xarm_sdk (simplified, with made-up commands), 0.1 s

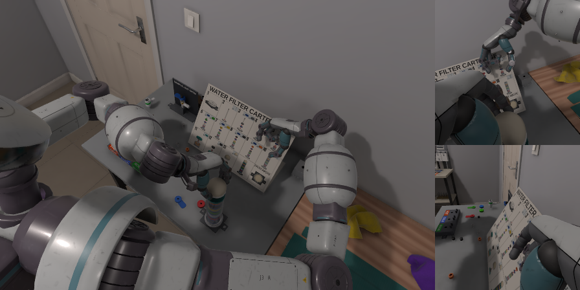R 614 -420 244, -33 33 -88, 71 71 0, 39, tips 22 17 145, 22 98 146, 9 54 93. L 374 -304 286, -7 -32 -95, -94 34 -4, 54, tips 21 -20 153, 34 -93 155, 9 -94 154. Base. Camera -24 -402 1063, 57 15 -81, 31 -95 4
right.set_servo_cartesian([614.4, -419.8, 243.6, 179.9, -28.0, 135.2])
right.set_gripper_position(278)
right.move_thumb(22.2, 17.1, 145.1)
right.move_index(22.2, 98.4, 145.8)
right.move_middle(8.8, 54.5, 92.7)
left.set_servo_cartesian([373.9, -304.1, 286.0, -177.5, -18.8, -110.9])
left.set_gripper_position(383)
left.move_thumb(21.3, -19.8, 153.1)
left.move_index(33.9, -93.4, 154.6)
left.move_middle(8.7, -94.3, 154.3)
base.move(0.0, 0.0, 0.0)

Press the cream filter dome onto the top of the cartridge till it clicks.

right.set_servo_cartesian([614.4, -420.0, 243.7, 179.9, -28.0, 135.2])
right.set_gripper_position(279)
right.move_thumb(22.1, 17.0, 145.1)
right.move_index(22.2, 98.6, 145.9)
right.move_middle(8.8, 54.6, 92.3)
left.set_servo_cartesian([374.8, -303.5, 280.0, -177.5, -18.8, -110.8])
left.set_gripper_position(270)
left.move_thumb(24.3, -58.8, 143.1)
left.move_index(31.9, -73.3, 150.6)
left.move_middle(7.7, -75.3, 149.3)
base.move(0.0, 0.1, 0.0)
